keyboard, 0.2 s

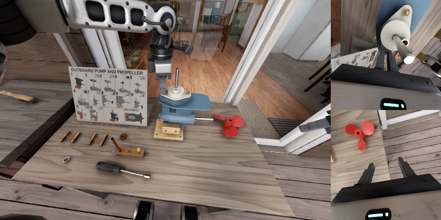R 465 278 196, 3 94 34, 100 0 -9, 66. L -9 243 357, 0 100 1, 9 1 -100, 9. Base. Head 5 45. Camera 510, 0 71 71, 100 0 0

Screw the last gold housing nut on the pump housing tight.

L> w2 e25 x9
